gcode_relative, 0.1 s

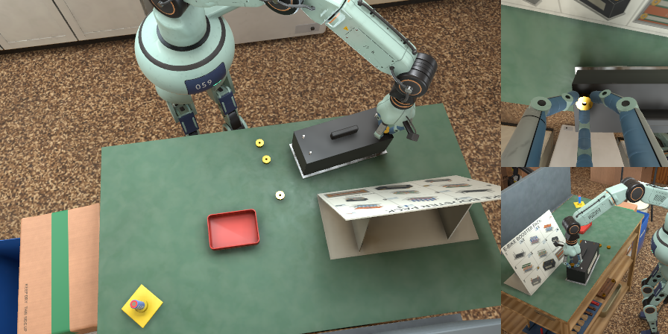R 573 333 117, 0 2 -100, -69 -72 -1, 20, tips 0 -18 147, 15 9 146, -16 9 147. Base. Camera 850 -241 1097, -35 18 -92, 51 86 -3

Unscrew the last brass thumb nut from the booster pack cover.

G91 G1 X0.1 Y0.0 Z0.5 A0.0 B-0.3 C12.8 S4.9
